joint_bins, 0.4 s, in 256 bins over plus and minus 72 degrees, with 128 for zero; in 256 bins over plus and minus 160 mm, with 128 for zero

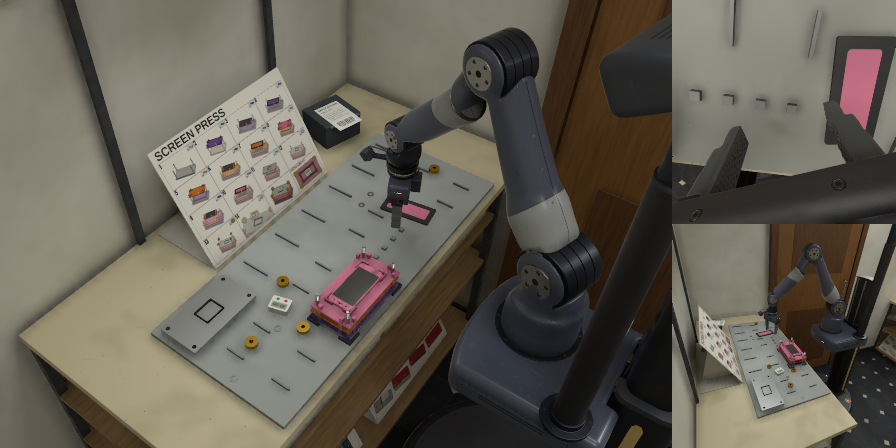R joints 17 39 97 0 43 -43, 460 -125 82, 1 0 -100, 43 -90 1, 70. Torso joints 556. Base. Camera -93 852 1153, 42 -57 -71, -80 -60 -1

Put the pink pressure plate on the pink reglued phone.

141 139 114 128 131 140 163 128 128 128 128
